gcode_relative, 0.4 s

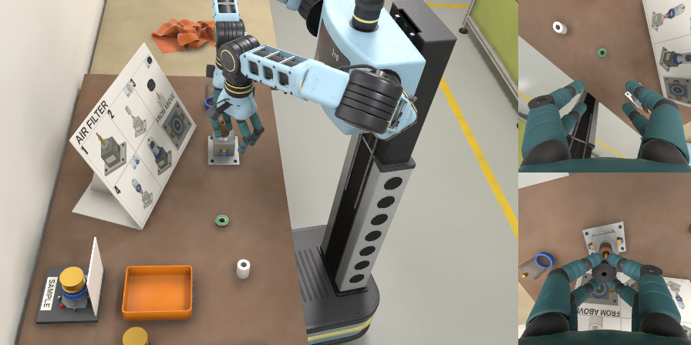R 354 -98 170, 1 0 -100, 35 94 0, 5, tips 20 -10 128, 19 11 129, -19 9 128, -19 -11 129. L 384 135 271, 0 0 -100, 57 -82 0, 55, tips 19 36 131, 19 -35 131, -19 -35 131, -19 35 131. Base. Camera 629 1024 1109, -23 -66 -72, -96 25 8

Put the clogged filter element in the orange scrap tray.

T1 G91 G1 X26.0 Y-82.2 Z16.3 A-0.2 B0.3 C-22.6 S0.0
T2 G91 G1 X-17.3 Y-90.4 Z-25.9 A0.0 B0.0 C0.0 S51.7
T2 M100 (thumb) 0.0 -0.8 0.0
T2 M100 (index) 0.0 0.2 0.5
T2 M100 (middle) 0.0 0.2 0.5
T2 M100 (ring) 0.0 0.3 0.0
